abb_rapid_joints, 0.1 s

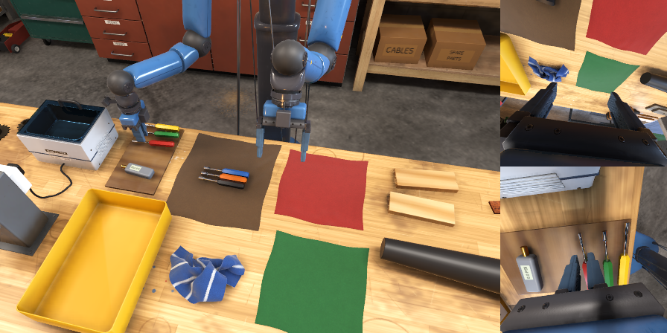R joints 29 5 98 0 -103 -120, 416 -402 933, 0 0 -100, -100 -1 0, 17. L joints -16 25 105 -8 -103 12, 618 91 1145, 47 0 -88, 0 100 0, 94. Torso joints 817. Camera 1181 131 1799, -61 -13 -78, -16 99 -4
T_ROB_R: MoveAbsJ [28.9,4.6,98.2,-0.2,-102.9,-119.7], vmax, fine, tool0;
T_ROB_R: g_MoveTo 16.8;
T_ROB_L: MoveAbsJ [-16.0,24.6,105.5,-7.5,-102.9,12.4], vmax, fine, tool0;
T_ROB_L: g_MoveTo 94.0;
Set_torso [816.7];

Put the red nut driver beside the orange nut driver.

T_ROB_R: MoveAbsJ [28.9,4.5,96.2,-0.2,-100.7,-119.7], vmax, fine, tool0;
